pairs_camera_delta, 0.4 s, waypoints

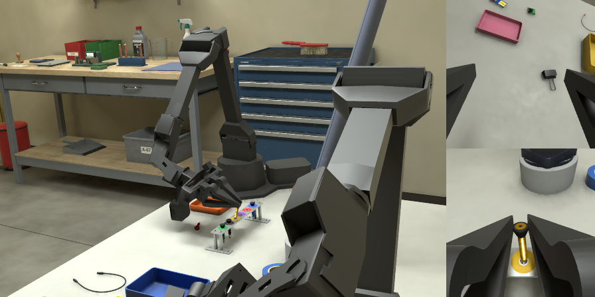R 26 120 1290, 84 45 -30, -46 31 -84, 10. L -66 207 574, -67 47 57, 34 -50 80, 66. Camera 551, -6 -96 -27

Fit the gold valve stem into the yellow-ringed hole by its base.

R: position x=-2 y=+0 z=+2 rotation rx=+2.4 ry=-1.3 rz=+3.6 grip=-10 | L: position x=+0 y=+0 z=+0
